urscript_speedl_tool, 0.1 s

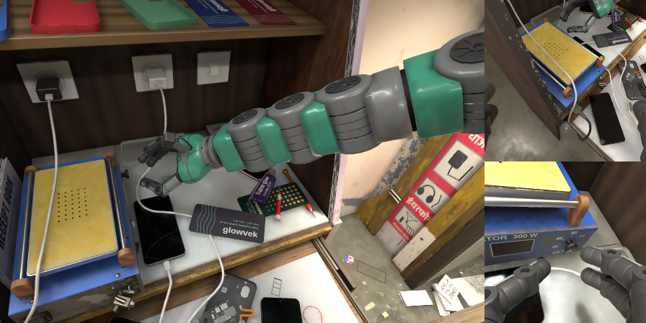R -139 431 407, -82 56 16, -8 -37 92, 28, tips 0 -23 145, 12 22 147, -12 22 147. L -284 252 84, 29 68 67, 91 1 -40, 126, tips 0 75 145, 12 -74 147, -12 -74 147. Camera 507, 8 68 73, 99 -12 0

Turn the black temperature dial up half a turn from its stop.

speedl(in_tool([-0.017, 0.012, 0.037, -0.08, 0.05, -0.12]), a=5) # right
rq_move(205) # right
set_thumb([0.000, 0.021, -0.009]) # right
set_index([0.000, -0.023, -0.005]) # right
set_middle([0.000, -0.023, -0.005]) # right
speedl(in_tool([0.001, 0.000, 0.001, 0.00, 0.00, 0.00]), a=5) # left
rq_move(0) # left
set_thumb([0.000, 0.000, 0.000]) # left
set_index([0.000, 0.000, 0.000]) # left
set_middle([0.000, 0.000, 0.000]) # left
